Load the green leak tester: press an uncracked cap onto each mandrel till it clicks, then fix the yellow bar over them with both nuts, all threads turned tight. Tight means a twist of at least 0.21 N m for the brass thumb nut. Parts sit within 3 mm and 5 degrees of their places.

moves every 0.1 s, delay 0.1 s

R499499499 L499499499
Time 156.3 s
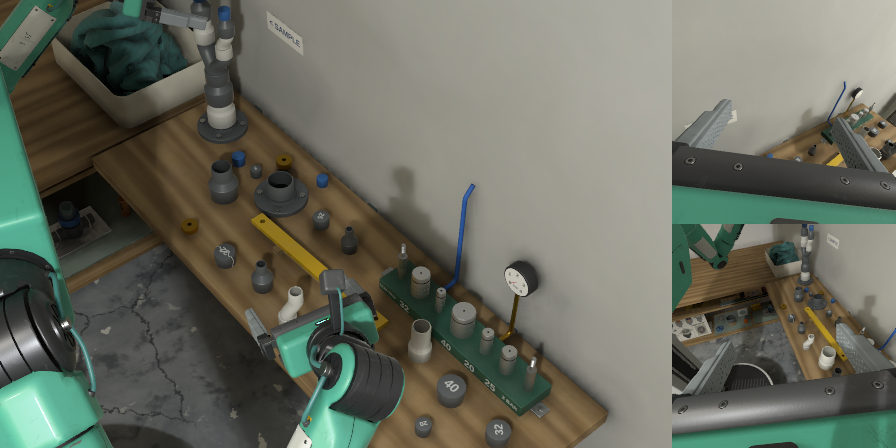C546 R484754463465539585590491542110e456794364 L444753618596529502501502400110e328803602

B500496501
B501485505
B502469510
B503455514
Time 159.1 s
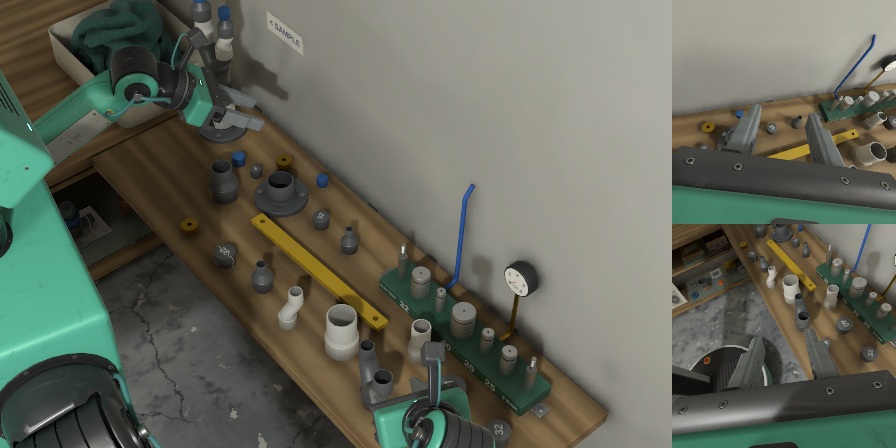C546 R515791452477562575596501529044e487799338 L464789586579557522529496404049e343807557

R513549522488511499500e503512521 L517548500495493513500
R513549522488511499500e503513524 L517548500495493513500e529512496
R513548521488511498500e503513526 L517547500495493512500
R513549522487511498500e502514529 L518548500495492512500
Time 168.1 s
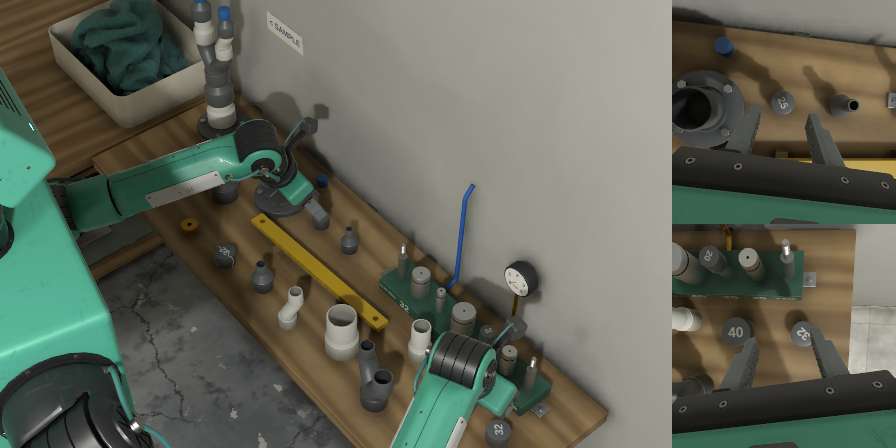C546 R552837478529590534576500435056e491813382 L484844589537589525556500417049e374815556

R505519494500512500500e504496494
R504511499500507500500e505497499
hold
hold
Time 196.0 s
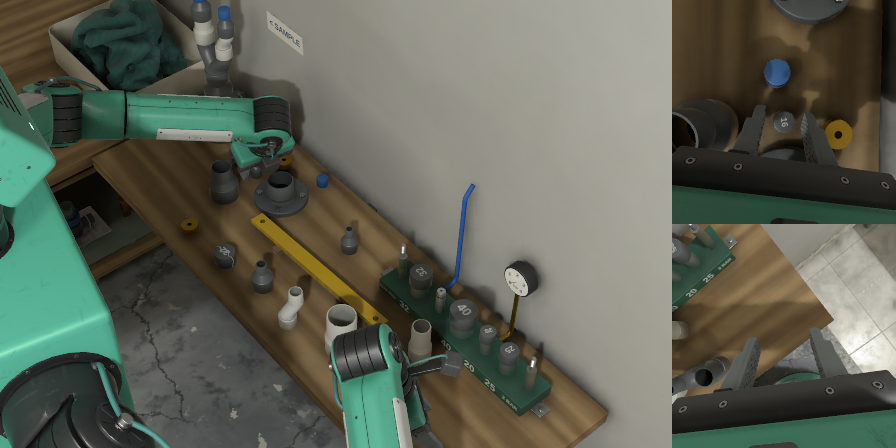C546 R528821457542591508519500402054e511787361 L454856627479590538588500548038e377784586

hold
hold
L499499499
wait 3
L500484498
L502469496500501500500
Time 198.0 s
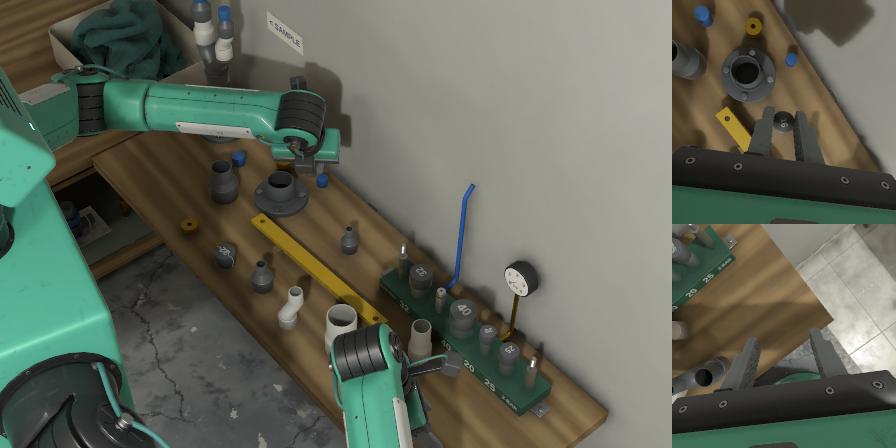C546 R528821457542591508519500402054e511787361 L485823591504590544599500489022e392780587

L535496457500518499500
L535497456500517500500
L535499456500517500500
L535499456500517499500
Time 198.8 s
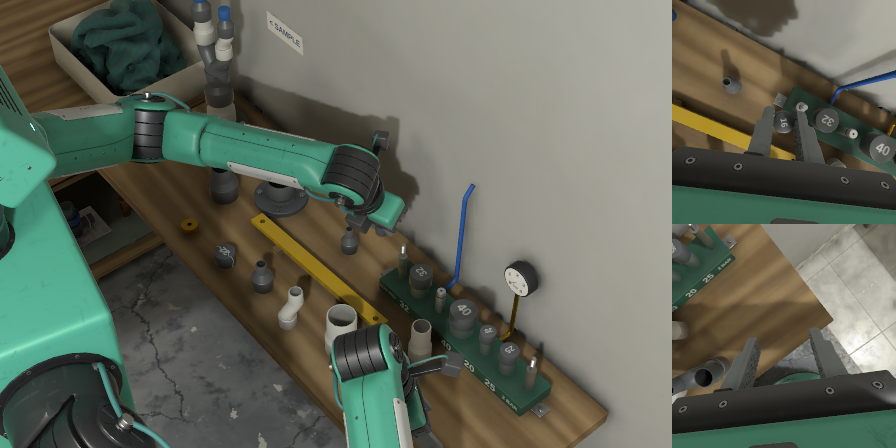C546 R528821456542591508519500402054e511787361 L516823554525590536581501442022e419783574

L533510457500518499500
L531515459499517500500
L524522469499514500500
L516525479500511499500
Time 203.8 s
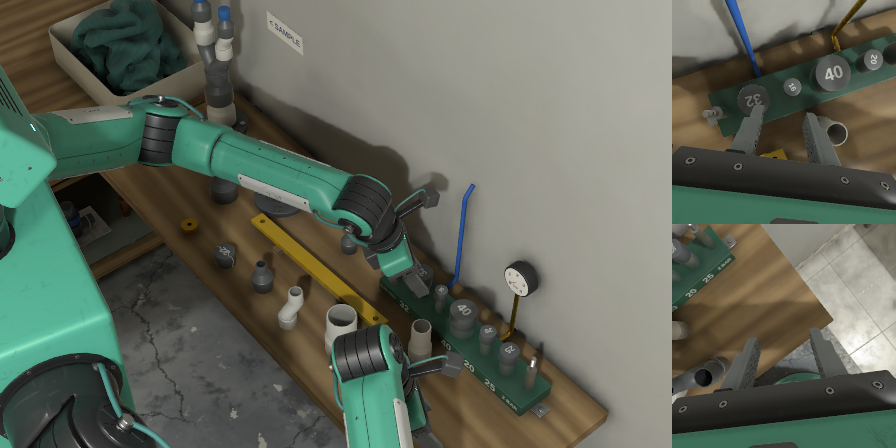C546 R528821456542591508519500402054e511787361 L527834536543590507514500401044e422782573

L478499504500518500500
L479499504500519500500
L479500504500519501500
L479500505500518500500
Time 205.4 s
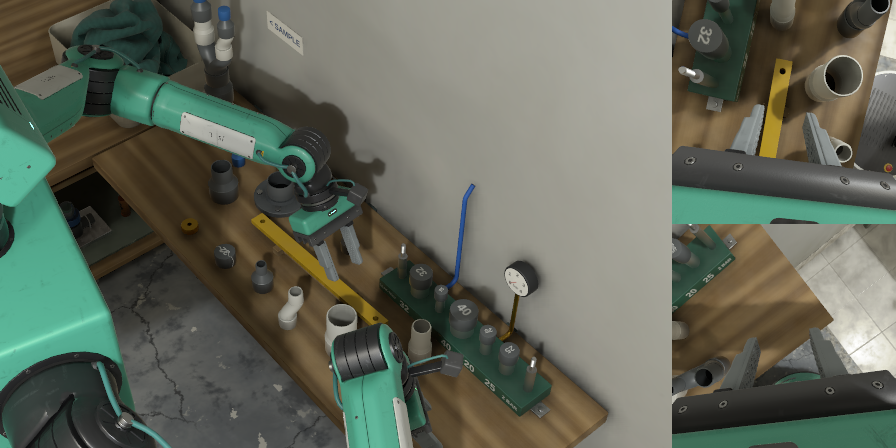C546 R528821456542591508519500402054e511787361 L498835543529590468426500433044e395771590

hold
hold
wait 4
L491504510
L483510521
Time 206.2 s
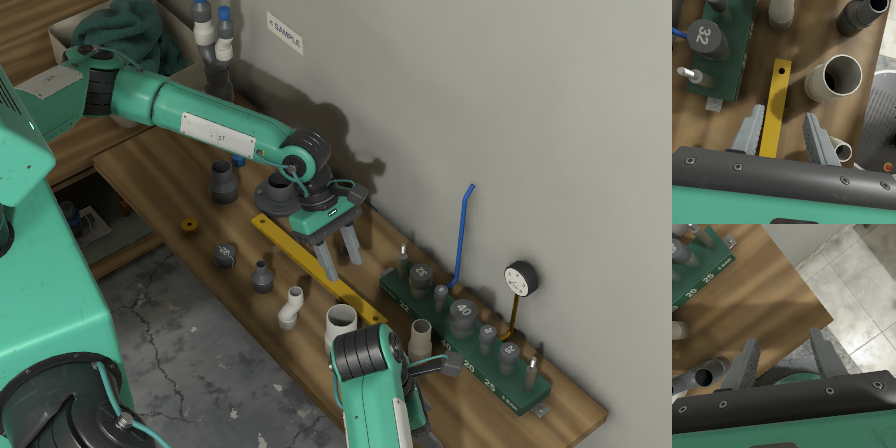C546 R528821456542591508519500402054e511787361 L498835543529590468426500433044e395771590

L477513530
L476514531500501500500
L477517531
L481521525
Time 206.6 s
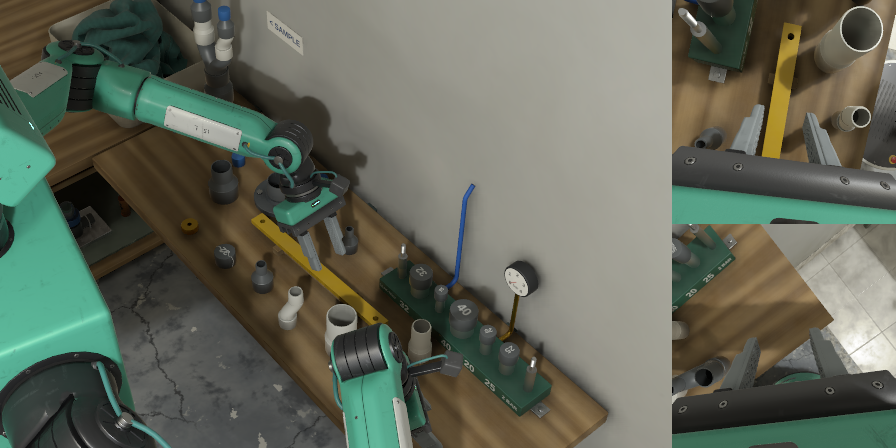C546 R528821457542591508519500402054e511787361 L490840554529590468425500433044e386769592

L490524515e495503499
L498524503
L503519497
L503513495
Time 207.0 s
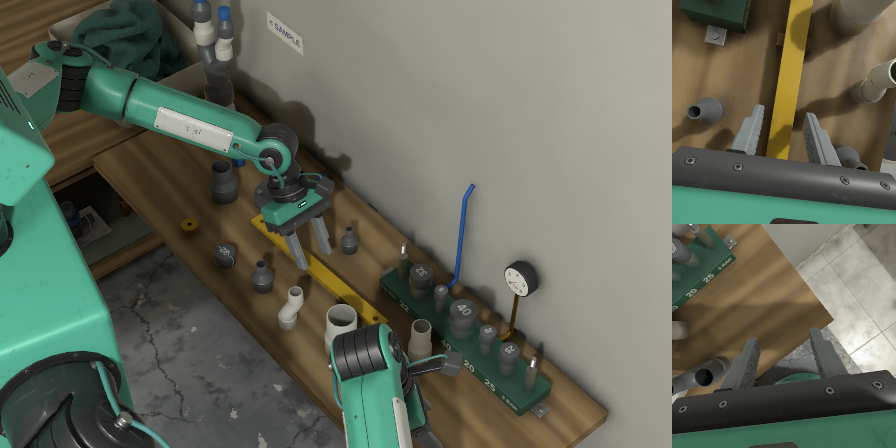C546 R528820457542590508519500402054e511787361 L485850561528590467425500434044e382771592

L501506496
L500501498
hold
L500499499500500500460
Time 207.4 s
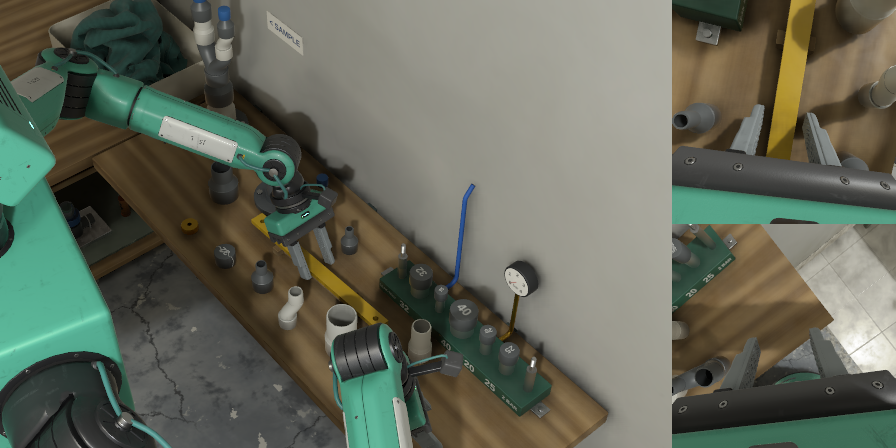C546 R528821457542591508519500402054e511787361 L486854560528590467425500434044e384773591

L499499499500500500460
L499499499500500500465
hold
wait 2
L500485498
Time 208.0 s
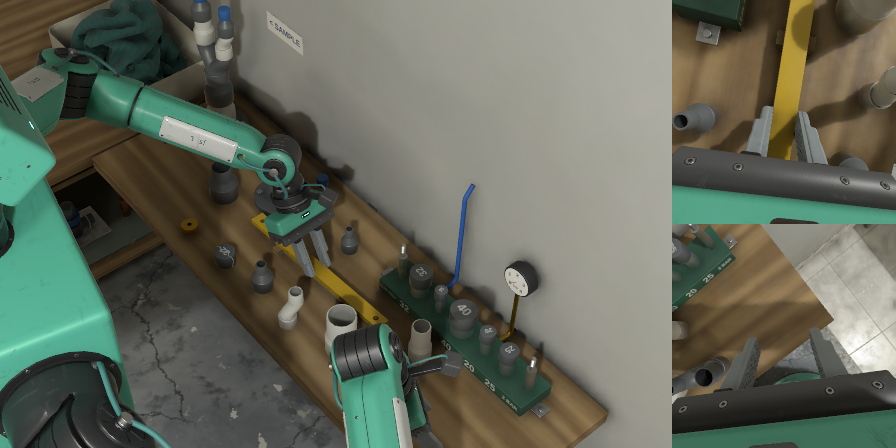C546 R528821456542591508519500402054e511787361 L486854560528590467425500434025e384773591

L503470497
L510458492
L515454486500501500500
L524457480
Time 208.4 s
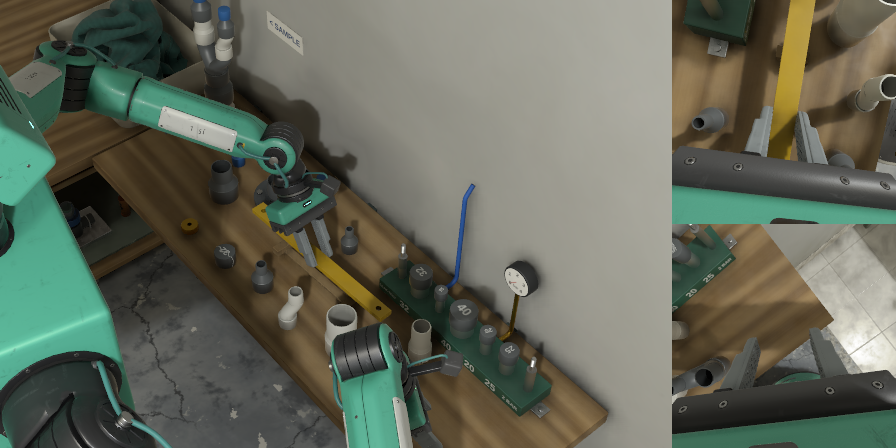C546 R528821457542591508519500402054e511787361 L487844559528590467425500434025e384769593

L530464475500501500500
L535473470500501500500
L537480469500501499500
L539487467500501499500
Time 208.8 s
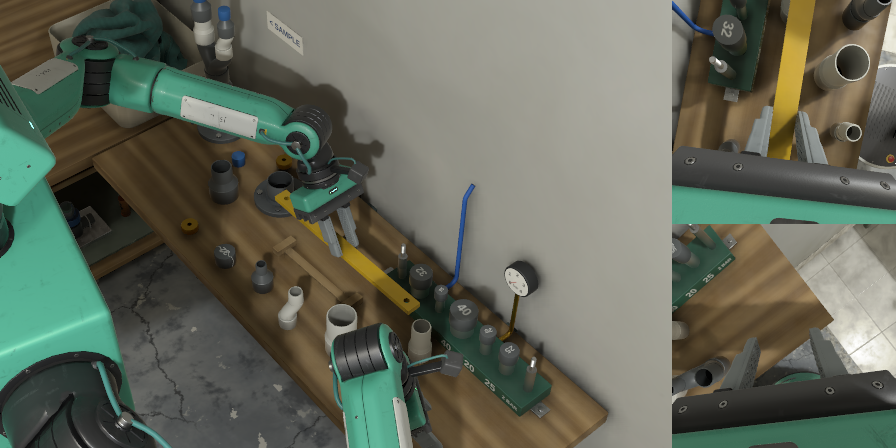C546 R528821457542591508519500402054e511787361 L500829549528590467424499435025e396767591

L540492467500501499500
L541496466500502500500
L540500467
L540502466
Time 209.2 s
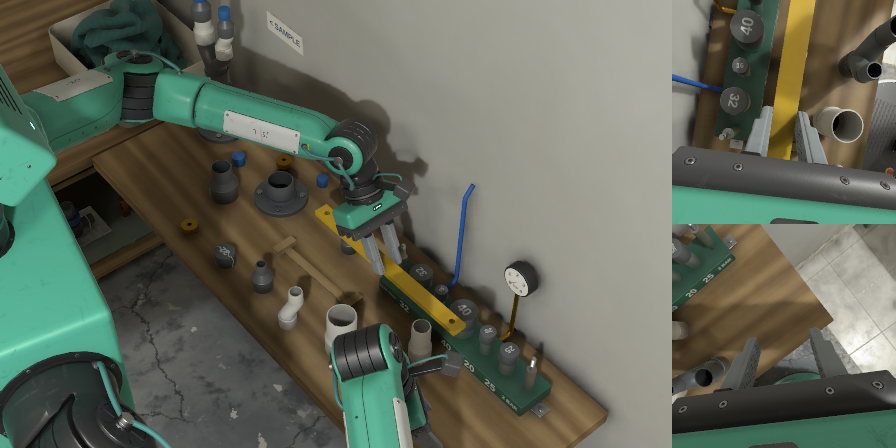C546 R528821456542591508519500402054e511787361 L518826535527590467423500436025e415770584

L539504467500501499500
L536502471
L529499476
L516498486
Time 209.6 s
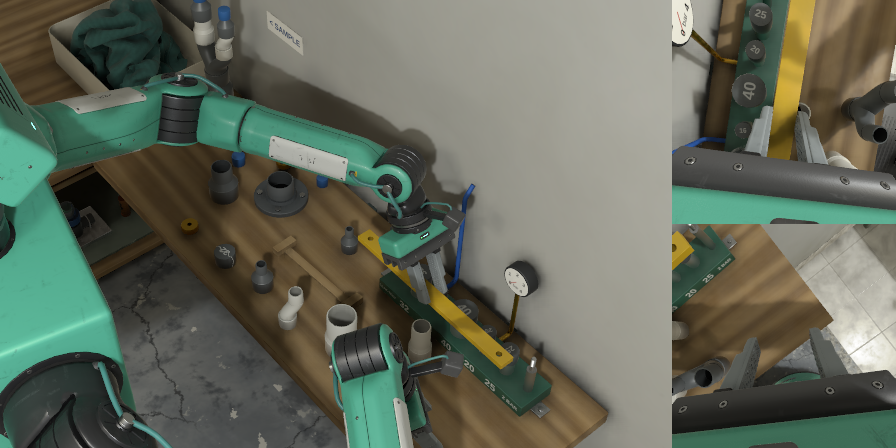C546 R528821456542591508519500402054e511787361 L535828522526590466422500438025e433771572

hold
hold
L498498501
hold
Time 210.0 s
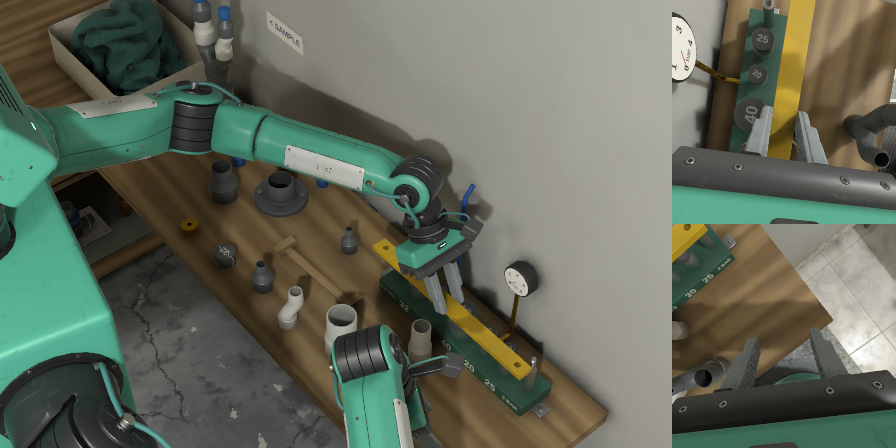C546 R528821456542591508519500402054e511787361 L539828518527590466422500437025e437771568

hold
L513500511500501500500
L524502521
L521503518
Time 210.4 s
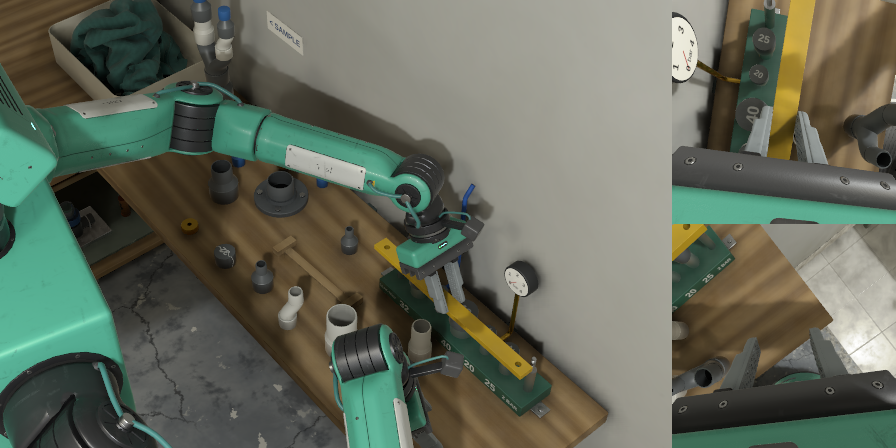C546 R528821456542591508519500402054e511787361 L541828520527590466422500438025e438771567

L510504509
L502504503
L498505501
L498506500
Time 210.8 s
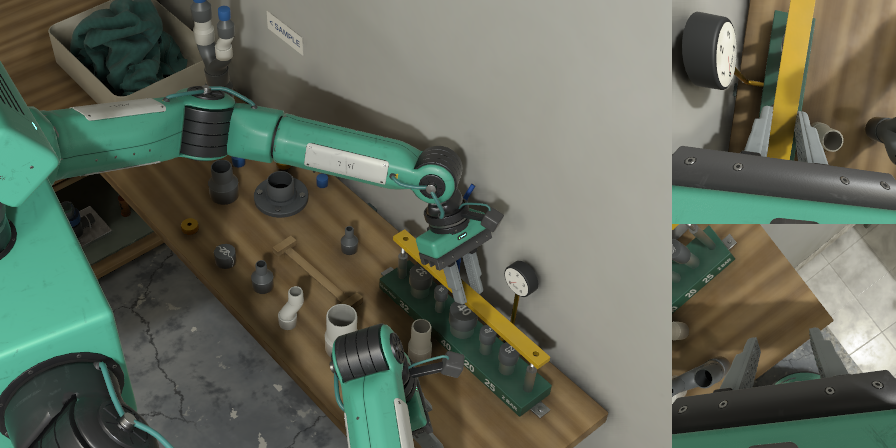C546 R529821456542591508519500402054e511787361 L548830525527590466421500438025e442770563

L499506500
hold
hold
hold
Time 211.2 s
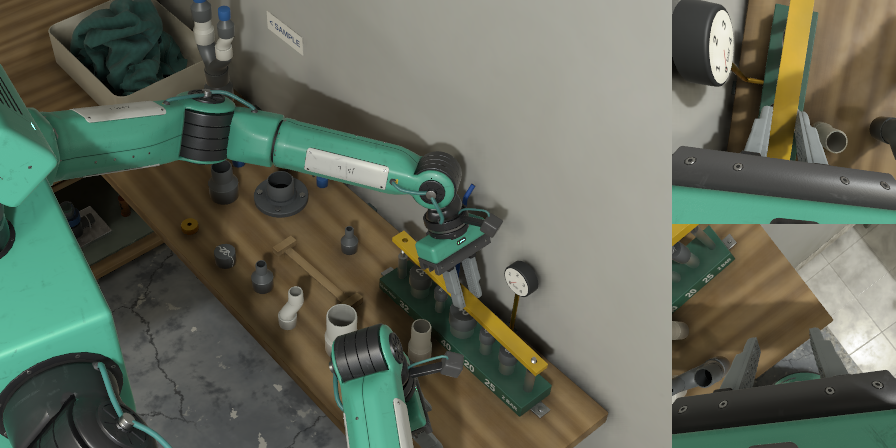C546 R528821456542591508519500402054e511787361 L547833525526591467422500438026e443771562

hold
hold
L498503500
L499508500
L500507501
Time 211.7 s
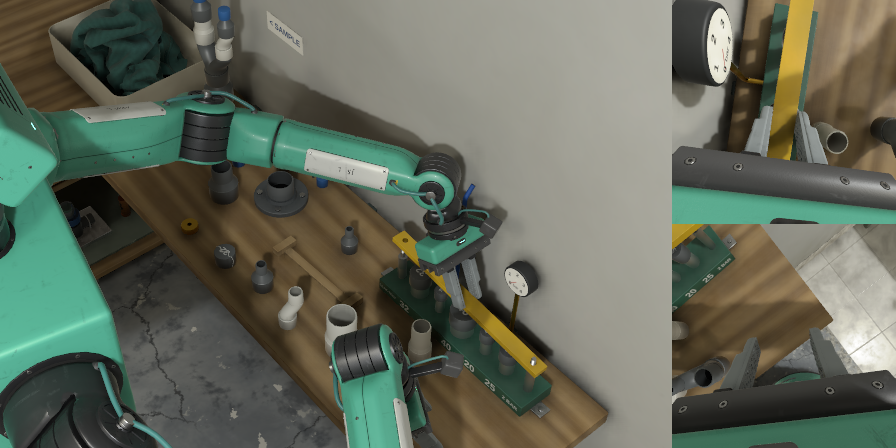C546 R528821456542591508519500402054e511787361 L547834525526591467421500438026e442771562

L500504502
L498504502
L496504501
L497505499
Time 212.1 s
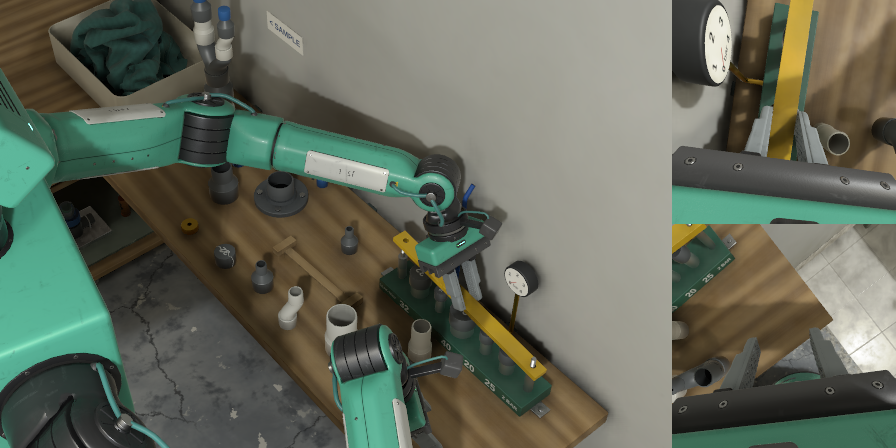C546 R528821456542591508519500402054e511787361 L547835525527590466421500438025e443772562

L498505497
L499506499
L499508501
L499511501
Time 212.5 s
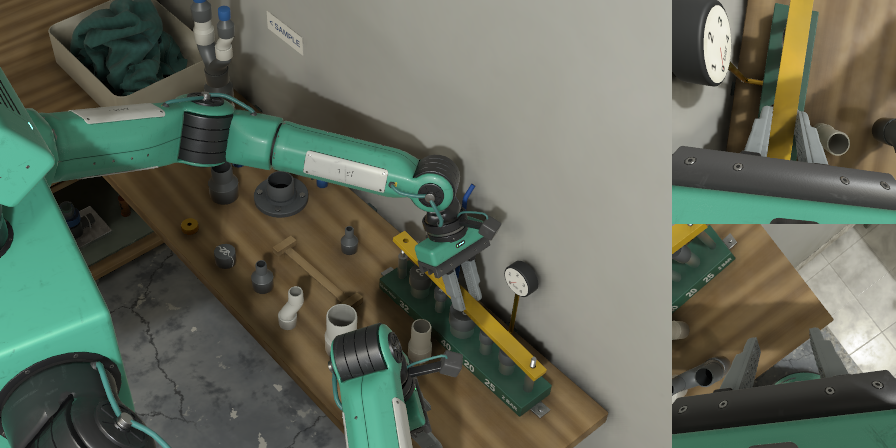C546 R528820456542590508519500402054e511787361 L547835525527590466421500438025e442772562

L498514501
L498514501500500500500
hold
hold
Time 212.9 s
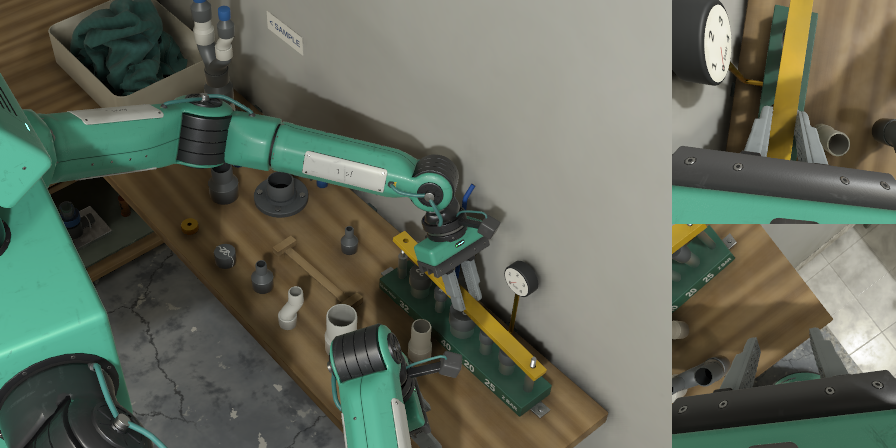C546 R528820456542590508519500402054e511786361 L547835525528589465421500438026e442773562

hold
L498507500
L499502500
L501501500
L502500499
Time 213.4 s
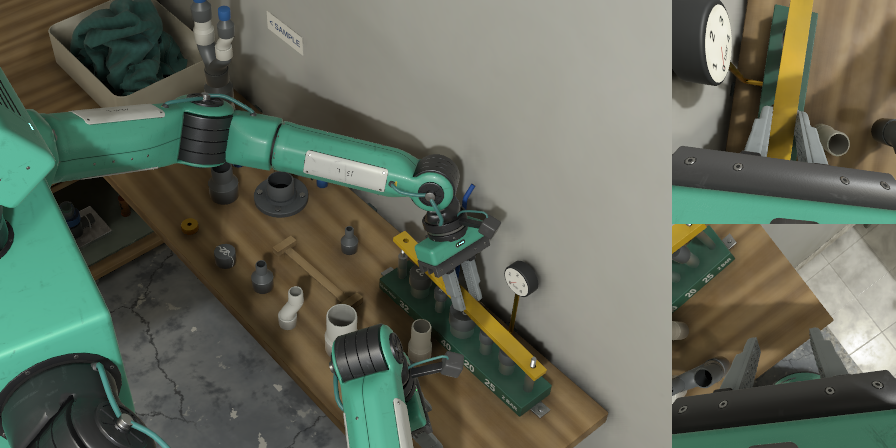C546 R529821456542591508519500402054e511787361 L548835525527590465421500438025e442773562

L498500499
L494501499
L496501501
L499501503
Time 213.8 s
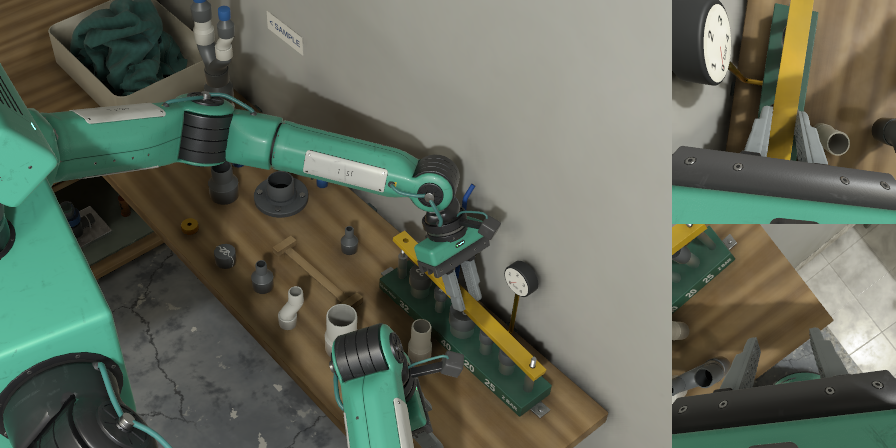C546 R529821456542591508519500402054e511787361 L547835525527590466421500438025e442772562

L500501499
L499502496
L499505497
L499508500
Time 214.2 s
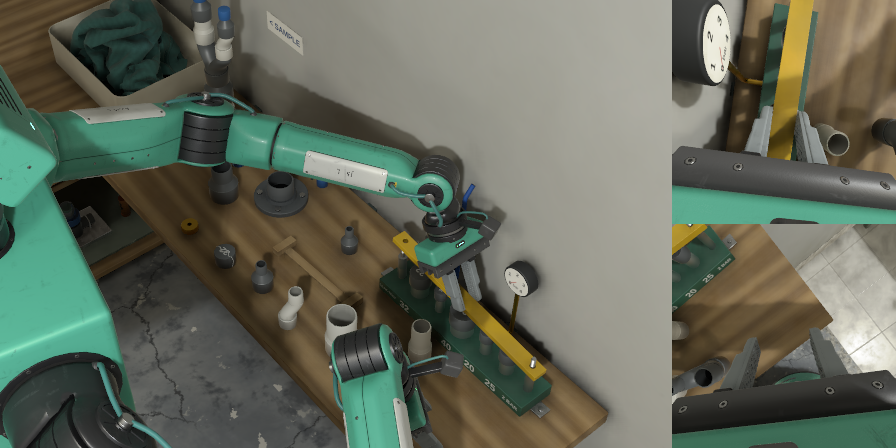C546 R528821456542591508519500402054e511787361 L547835525527590466422500438026e442772562

L499510501
L500513501
L500507500
hold
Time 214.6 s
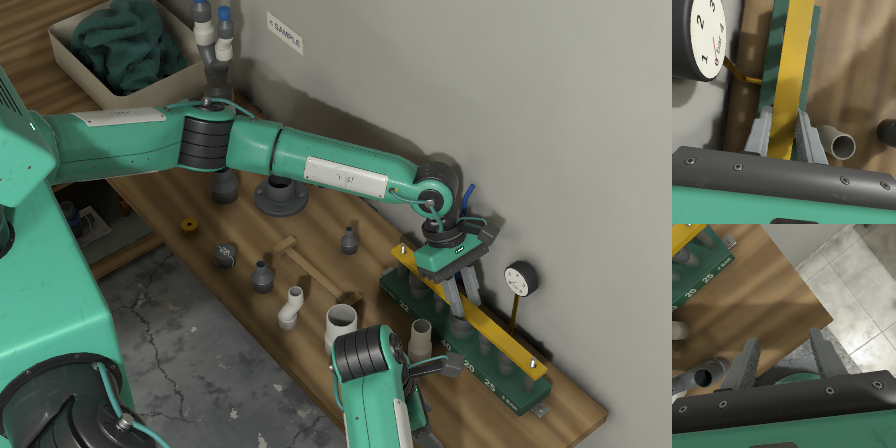C546 R528821456542591508519500402054e511787361 L547838525527590465422499438026e442774561

hold
hold
L499500500501500500515
hold
hold
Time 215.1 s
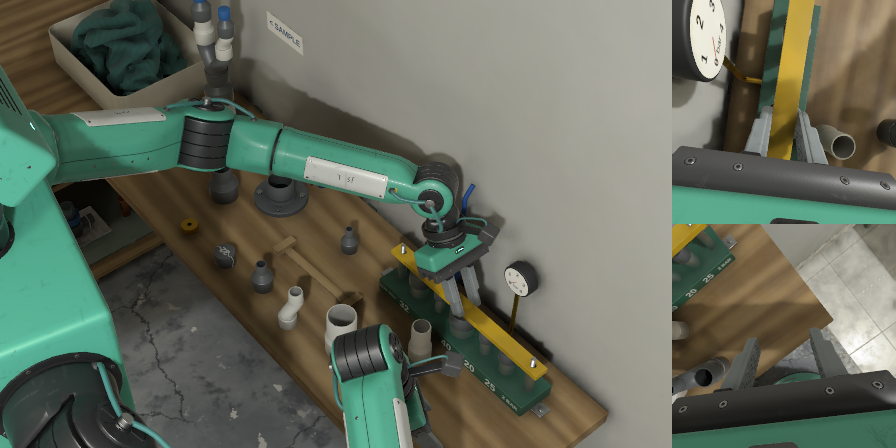C546 R528821456542591508519500402054e511787361 L547838525527590466422500438034e442774561

hold
L498498501
L495492505
L490485511500499500510
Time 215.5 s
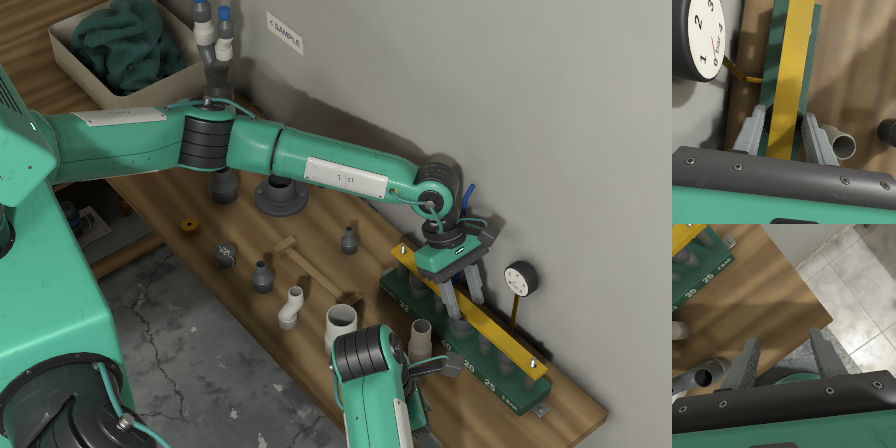C546 R528821456542591508519500402054e511787361 L547838525527590466421500438041e442774561

L484481519500492500500
L479482526500485500500
L475484530500481500500
L474486531500481500500
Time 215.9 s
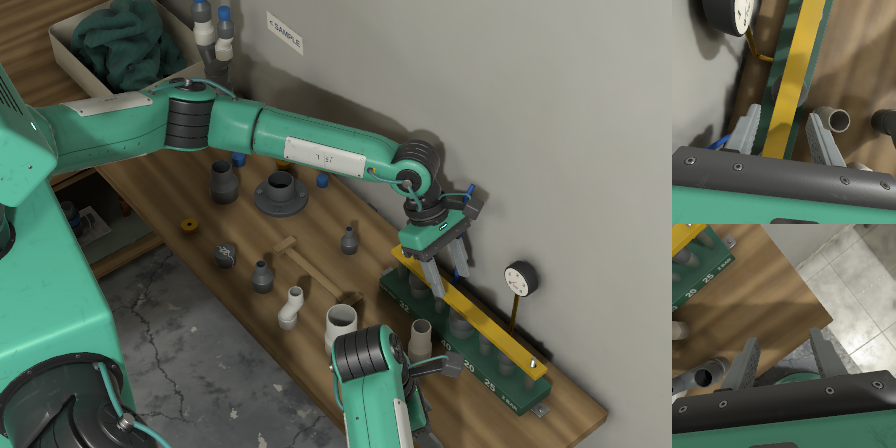C546 R528821456542591508519500402054e511787361 L540831534532590471432500427051e435771570

L474490532500481500500
L474492532499481500500
L472494533499480500500
L472495533500481500500
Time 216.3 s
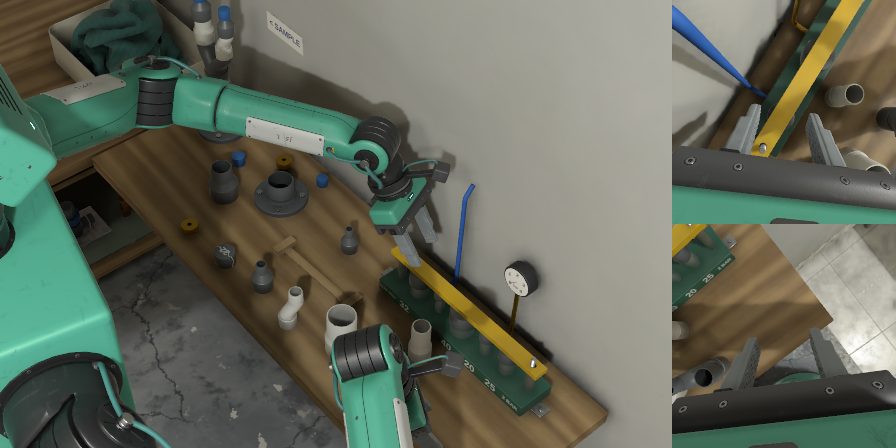C546 R528821456542591508519500402054e511787361 L529827548539590480455500411051e420769581

L472496533501481500500
L472497533500481500500
L472498533500480499500
L473499533500481499500e472493512
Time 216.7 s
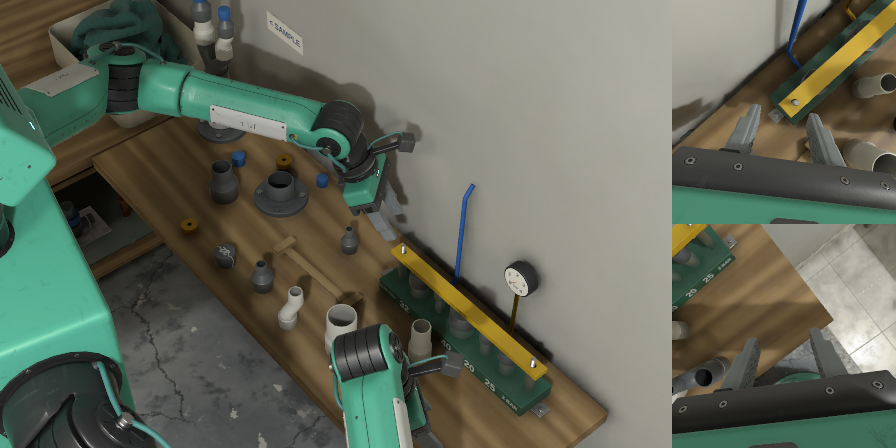C546 R528821456542591508519500402054e511787361 L517826562543590493482500402051e406768588

L472501533500481500500e473494510
L472500533500481500500
L471502533500480500500
L472502533500481500500
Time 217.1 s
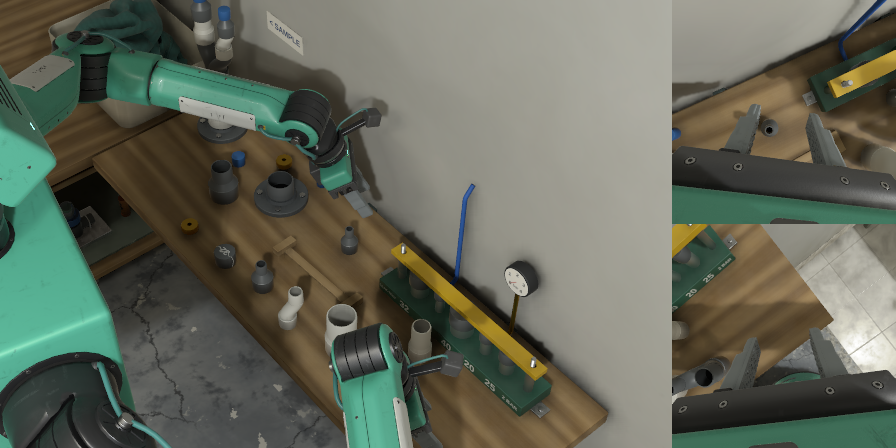C546 R528821456542591508519500402054e511787361 L505826576544589505511501401051e393766593

L472504533500481500500
L472504533500480500500
L472505532500481500500
L472506533500481500500
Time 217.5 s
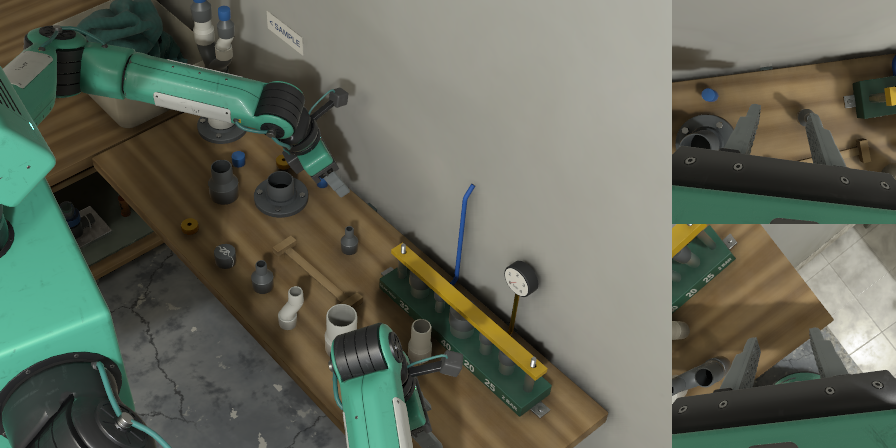C546 R528821457542591508519500402054e511787361 L493828591541589518539500408051e381764595

L472507533500481500500
L472508532501481500500e485495502
L473509532501481500500
L473511533500480500500
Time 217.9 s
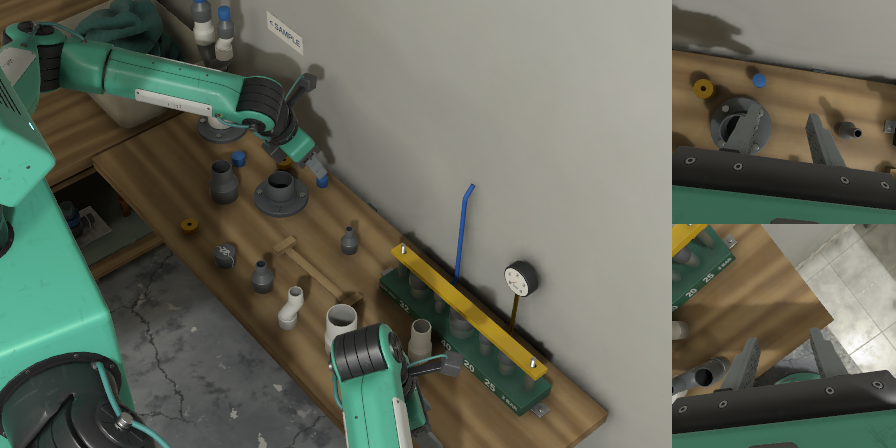C546 R528821457542591508519500402054e511787361 L481831605535589529563501422051e373763596

L474513532500480500500
L475515531500480500500
L478516529500481500500
L482518527500482500500
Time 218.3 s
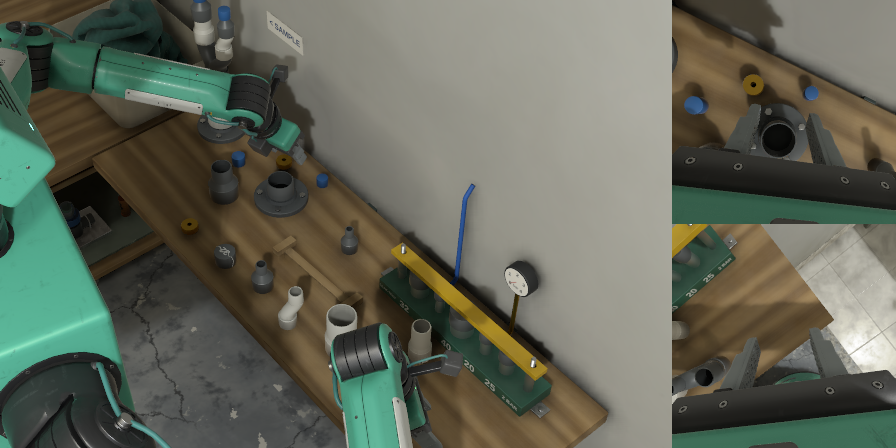C546 R528821457542591508519500402054e511787361 L471838619525589538583500444051e368763595

L488518521500484500500
L494516514501488500500
L497509507501493500500
hold
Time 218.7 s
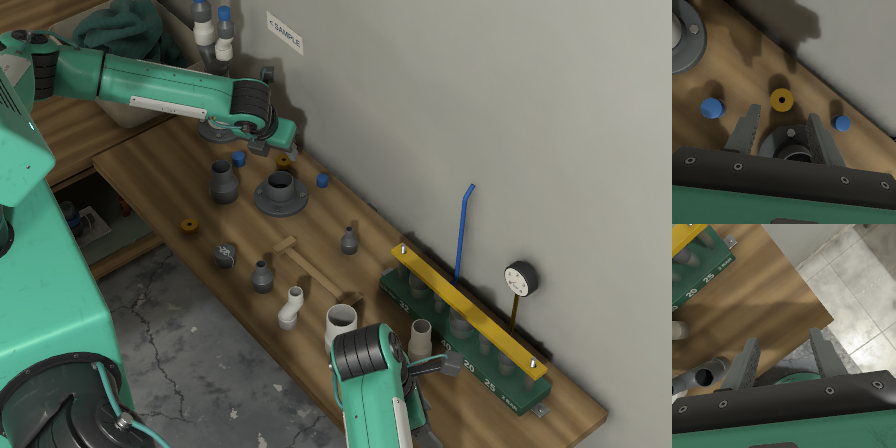C546 R528821457542591508519500402054e511787361 L466845627517589542593500463051e369766594

hold
hold
hold
hold
L503514506
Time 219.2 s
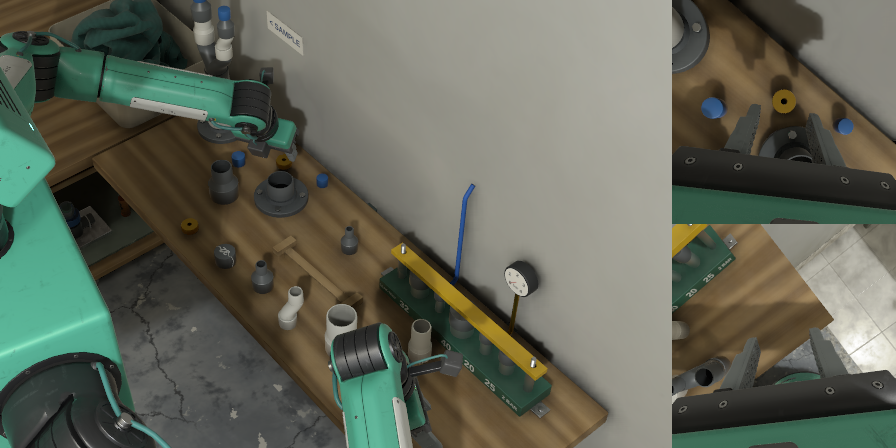C546 R528821457542591508519500402054e511787361 L466846627517589543593500463051e369766594

L505529513
L505529513
L503517508
L501506503
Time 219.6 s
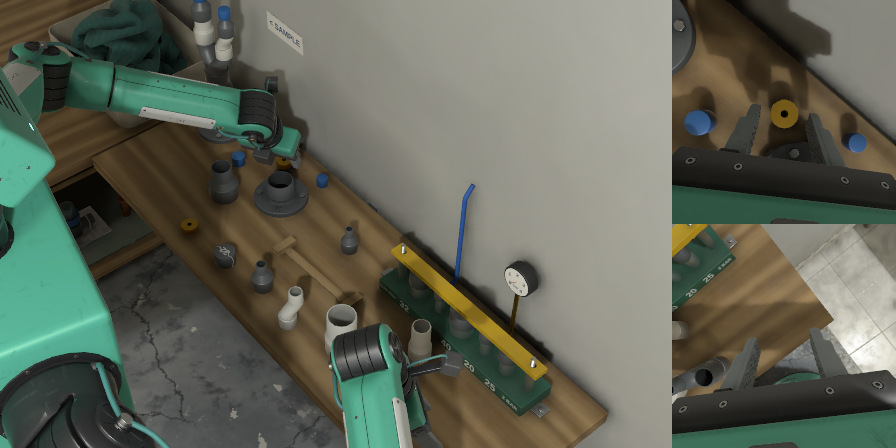C546 R528821457542591508519500402054e511787361 L468855632516589542593500463051e374771592

hold
hold
L500499499500500500460
L500499499500500500460
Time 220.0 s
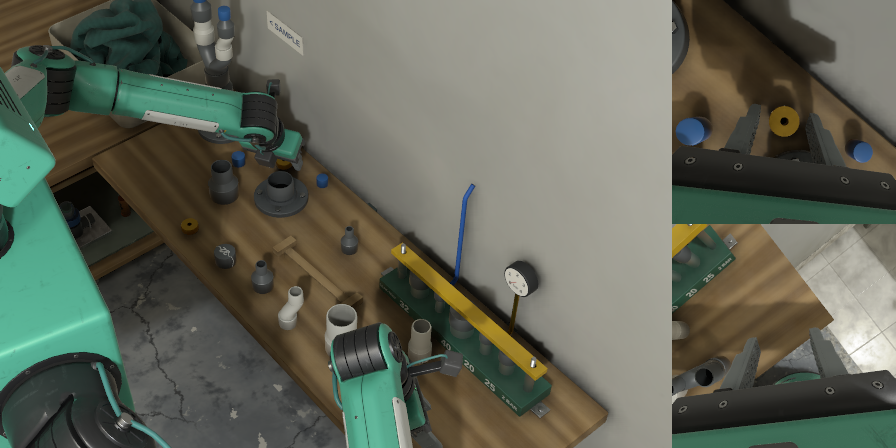C546 R528820457542590508519500402054e511787361 L468857633517589543593500463051e375772592

L500499499500500499460
L499498499500500499490
L499498499500499500490
L499499499500500500490
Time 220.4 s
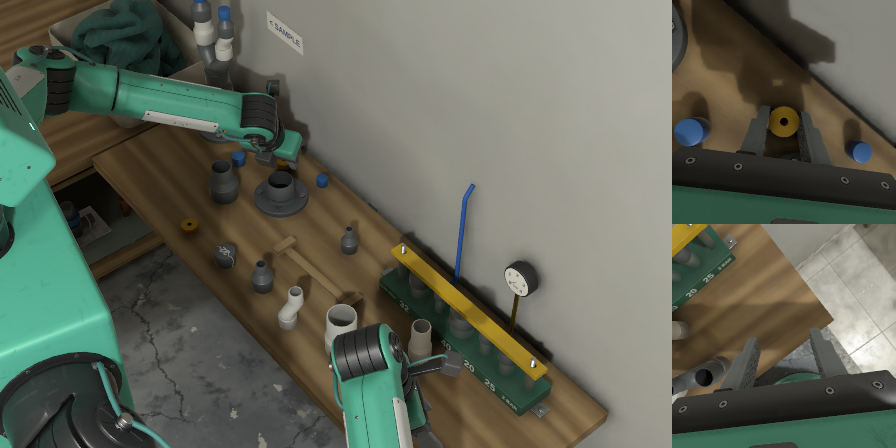C546 R528821457542591508519500402054e511787361 L468857633517589542593500463031e374772592

L500499499500500500500e505497501
Le504497501
hold
hold
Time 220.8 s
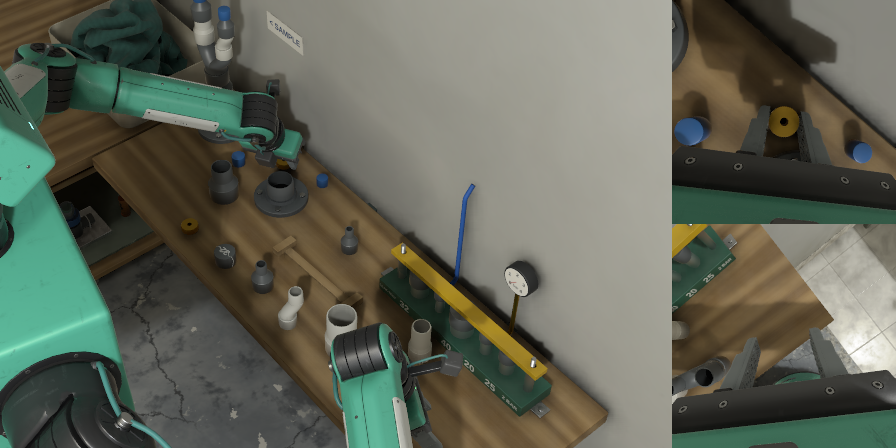C546 R528820457542590508519500402054e511787361 L468857633517589542593500464031e375771592

hold
L499484497
L501468493501501500500
L504457484501505500500
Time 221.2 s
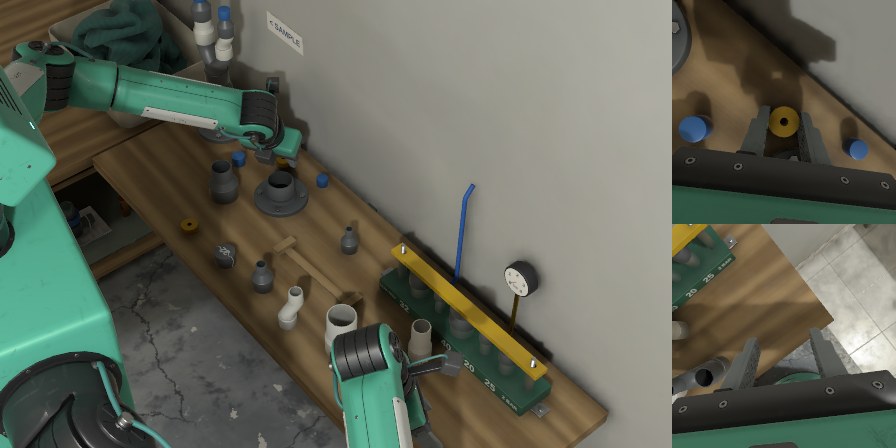C546 R528821457542591508519500402054e511787361 L468853632517589543593500464031e374770593

L508456474500510500500
L513459464500512500500
L516468457500512500500
L519476452500512500500
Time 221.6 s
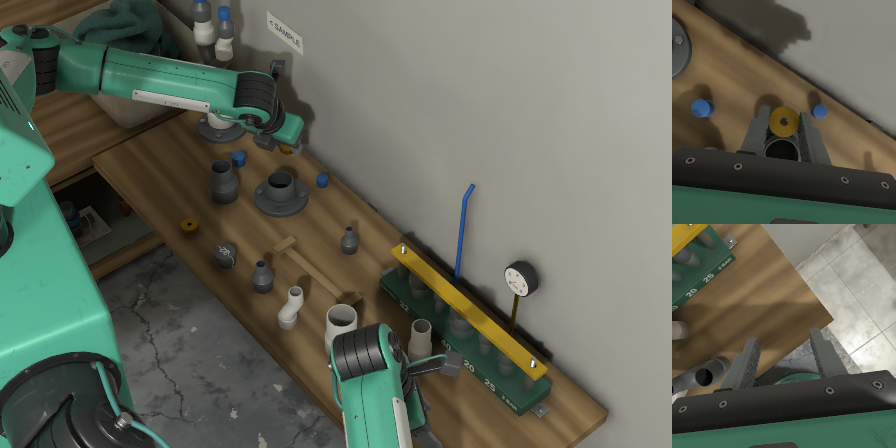C546 R528820457542590508519500402054e511787361 L472836620523589540587500451031e370764595

L521481450500512500500
L523486449500512500500
L524489449500512500500e523505498
L525492450500512500500
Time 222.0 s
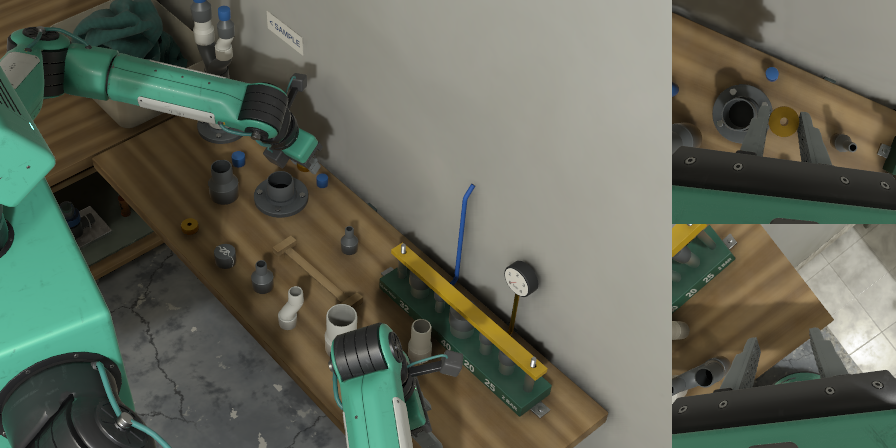C546 R528821457542591508519500402054e511787361 L482829599529589536577500436031e374765595

L526493450500512500500
L527495449500512500500
L528496450500513500500
L529498451500512500500
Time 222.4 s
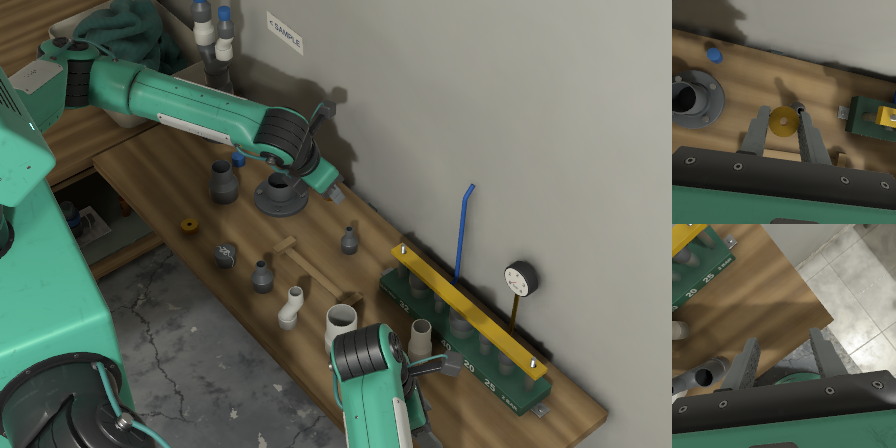C546 R528821457542591508519500402054e511787361 L494827579535589530565500424031e386769593

L530498452500512500500e536509488
L530499453500512500500e537507487
L531499454500512499500
L532499453500512499500
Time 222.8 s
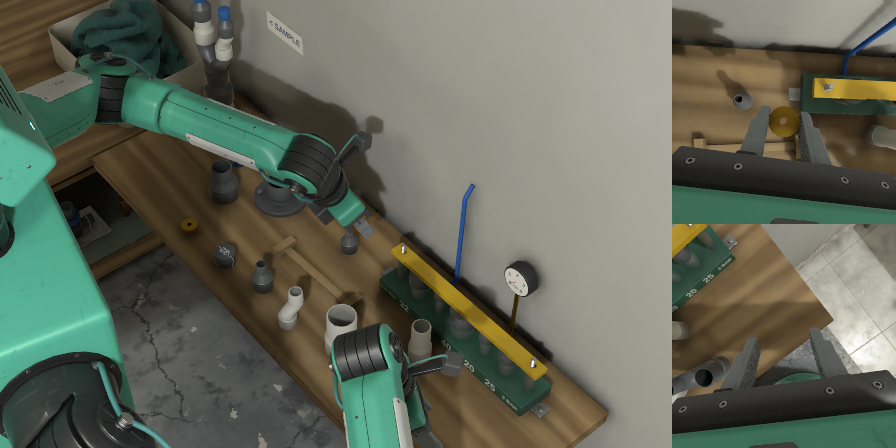C546 R528821456542591508519500402054e511787361 L507827559539589523550500413031e401773588

L533499453499512500500
L533500455500512500500
L534500457500512499500
L535500456500512499500
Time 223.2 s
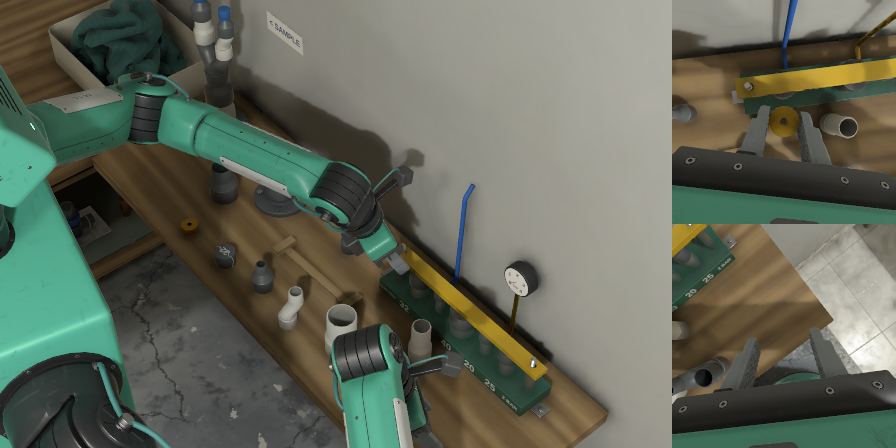C546 R528821456542591508519500402054e511787361 L522828539543589516534500406031e417776580

L536500457500512500500e539499473
L537500457500513500500e539496472
L537499458500513499500
L537499459500512499500
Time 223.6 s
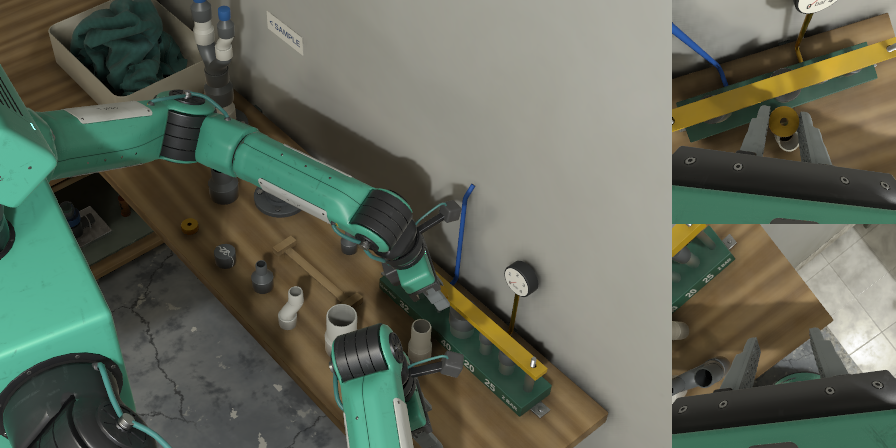C546 R528821456542591508519500402054e511787361 L538829521545589507516500401031e433776568

L537499460500512500500
L537498460500512500500
L536497460499511499500
L532496463499510499500
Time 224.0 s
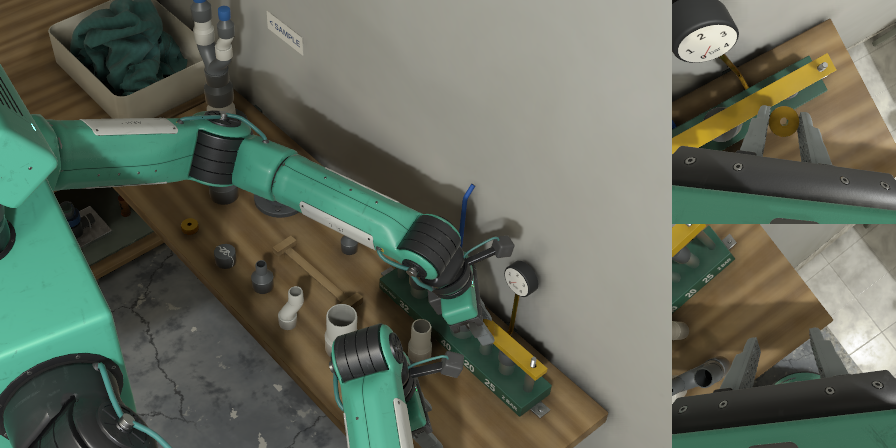C546 R528821456542591508519500402054e511787361 L555829504545589499498500400031e448774553

L525495469500508499500
L513495483
L503497494
hold
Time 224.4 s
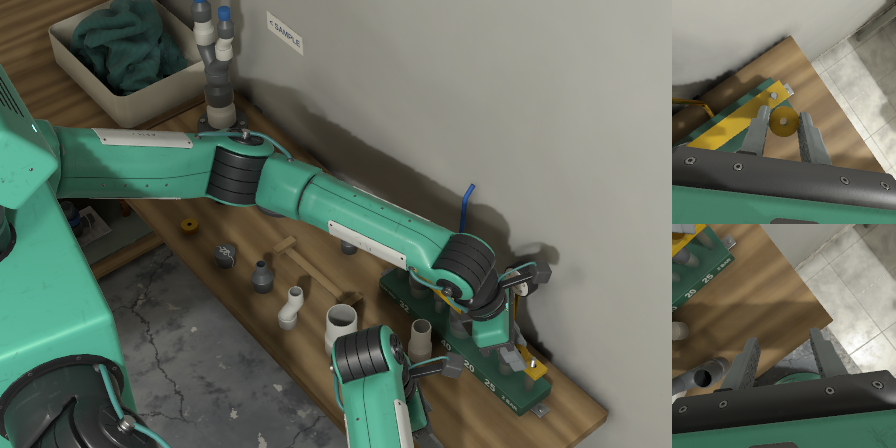C546 R529821456542591508519500402054e511787361 L564827493546589495489500401031e457772540

L498499502
L499499501
hold
L505500502
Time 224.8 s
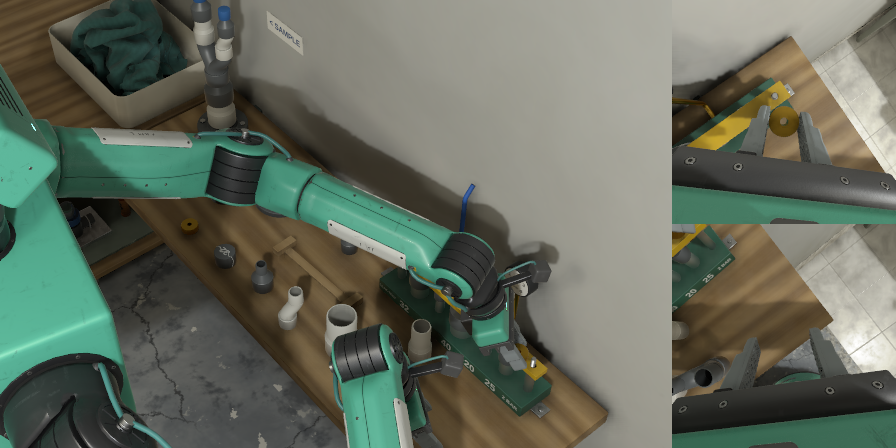C546 R528821456542591508519500402054e511787361 L564828494546589495489500401031e457772540

L517502507
L520503508
L513504505
L504506502
